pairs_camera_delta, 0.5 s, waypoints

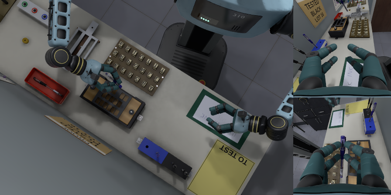R -114 -56 987, 76 33 56, -46 88 10, 6, tips 18 -9 131, 19 12 131, -19 11 131, -19 -11 131. L 246 72 1019, -88 -15 44, 31 -89 33, 24, tips 19 20 131, 19 -20 131, -19 -20 131, -19 20 131. Base. Camera 1186, -1 -11 -99

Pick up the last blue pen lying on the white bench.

R: position x=+137 y=+65 z=+11 rotation rx=+21.7 ry=+29.0 rz=+12.5 grip=-6 thumb thumb_x=+0 thumb_y=+5 thumb_z=-2 index index_x=+0 index_y=-7 index_z=-3 middle middle_x=+0 middle_y=-6 middle_z=-2 ring ring_x=+0 ring_y=+7 ring_z=-3 | L: position x=-34 y=-30 z=+22 rotation rx=-51.7 ry=-22.4 rz=+24.4 grip=-1 index index_x=+0 index_y=+0 index_z=+0 middle middle_x=+0 middle_y=+0 middle_z=+0 ring ring_x=+0 ring_y=+0 ring_z=+0 | base forward=+0 left=+0 turn_left=+0.0
